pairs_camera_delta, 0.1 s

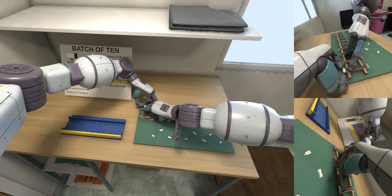R 66 89 770, 2 30 95, -82 -54 19, 0, tips 44 96 117, 40 137 149, 7 49 80. L -6 51 815, 3 93 38, -100 1 6, 9, tips 24 -37 133, 26 -79 136, 9 -54 92. Base. Head 0 46. Camera 631, 0 -70 -71

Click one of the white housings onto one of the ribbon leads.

R: position x=+4 y=+9 z=+11 rotation rx=-1.9 ry=+3.1 rz=-1.8 thumb thumb_x=+0 thumb_y=+0 thumb_z=+0 index index_x=+1 index_y=-18 index_z=+5 middle middle_x=+0 middle_y=+0 middle_z=+0 | L: position x=-1 y=+3 z=+0 rotation rx=-0.2 ry=-0.1 rz=+0.1 grip=+1 thumb thumb_x=+0 thumb_y=+0 thumb_z=+0 index index_x=+0 index_y=+1 index_z=-1 middle middle_x=+0 middle_y=+0 middle_z=+0 | base forward=+0 left=+0 turn_left=+0.0
